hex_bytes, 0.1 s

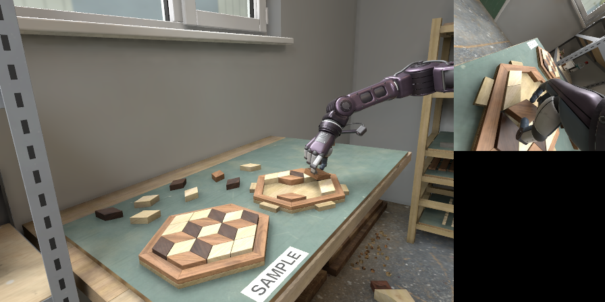R 246 302 823, -15 98 11, -65 -1 -76, 21, tips 14 16 91, 14 61 92, 5 38 53, -9 35 47, -18 36 43. Base. Camera 359, -1 26 97, 100 5 0

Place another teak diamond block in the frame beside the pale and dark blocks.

7F97FD81E80C8937FFEDC800800800800800800800800800800800800800800800800800800
